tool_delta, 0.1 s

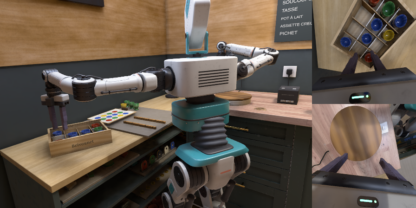R 449 244 1442, 0 100 0, -92 0 -39, 128. L -500 344 970, 0 100 0, 96 0 -29, 50. Base. Camera 457, -1 25 97, 100 5 0

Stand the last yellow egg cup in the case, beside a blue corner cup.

R500500500 L507495500500500500500 B500500500
